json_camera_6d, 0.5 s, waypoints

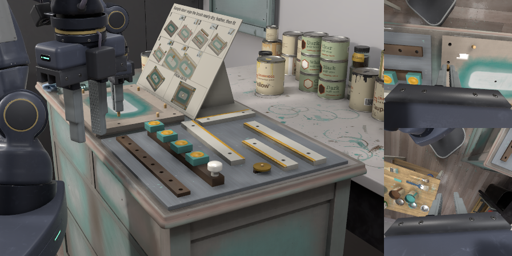R -139 1 701, 0 94 34, 62 -27 73, 26. L -190 -57 1341, 1 94 35, -46 -30 83, 6. Base. Camera 480, -1 -94 -35
{"right": {"position": [-0.139, 0.001, 0.701], "rotation": [-0.783, -0.211, 0.585, 0.621, -0.273, 0.734], "gripper": 0.026}, "left": {"position": [-0.190, -0.057, 1.341], "rotation": [-0.888, 0.169, -0.427, -0.459, -0.304, 0.835], "gripper": 0.006}, "base": [0.000, 0.000, 0.000]}

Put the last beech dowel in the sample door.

{"right": {"position": [-0.139, 0.001, 0.701], "rotation": [-0.783, -0.212, 0.584, 0.621, -0.273, 0.734], "gripper": 0.026}, "left": {"position": [-0.191, -0.038, 1.348], "rotation": [-0.888, 0.170, -0.427, -0.459, -0.304, 0.835], "gripper": 0.000}, "base": [0.000, 0.000, 0.000]}
